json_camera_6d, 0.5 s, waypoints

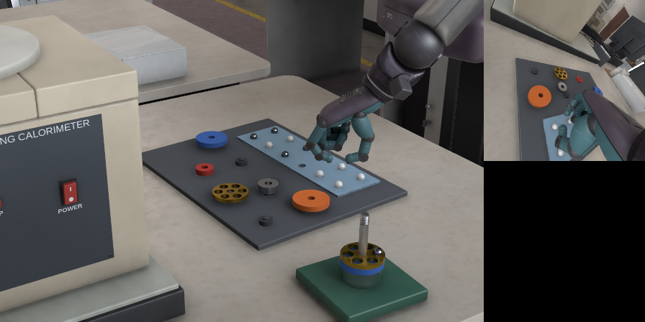R 162 5 1329, 1 90 43, -99 -5 13, 9, tips 17 30 107, 18 65 107, 6 44 74, -10 40 66, -22 39 59. Base. Camera 631, -1 -90 -43
{"arm": {"position": [0.162, 0.005, 1.329], "rotation": [-0.141, 0.425, -0.894, -0.990, -0.052, 0.131], "gripper": 0.009, "thumb": [0.017, 0.030, 0.107], "index": [0.018, 0.065, 0.107], "middle": [0.006, 0.044, 0.074], "ring": [-0.010, 0.040, 0.066], "little": [-0.022, 0.039, 0.059]}, "base": [0.000, 0.000, 0.000]}

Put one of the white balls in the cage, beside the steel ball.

{"arm": {"position": [0.162, 0.034, 1.349], "rotation": [-0.097, 0.429, -0.898, -0.995, -0.034, 0.092], "gripper": 0.008, "thumb": [0.017, 0.030, 0.107], "index": [0.018, 0.064, 0.107], "middle": [0.006, 0.044, 0.074], "ring": [-0.010, 0.040, 0.066], "little": [-0.021, 0.039, 0.059]}, "base": [0.000, 0.000, 0.000]}
